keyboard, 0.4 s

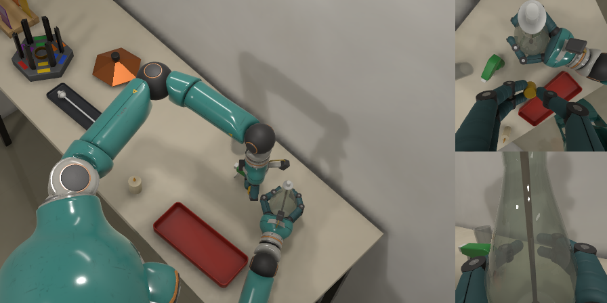R 241 1509 862, 30 0 95, 95 1 -30, 20, tips 0 -21 139, 12 16 139, -12 17 139. L 136 1415 815, 1 100 0, 1 0 -100, 12, tips 0 15 145, 12 -14 146, -12 -13 147. Base. Camera 1607, 4 84 55, 100 -5 0

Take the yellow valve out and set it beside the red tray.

R> x15 L> a45 f83 s2 q6 x12 thumb 0 1 1 index 0 -1 1 middle 0 -1 1
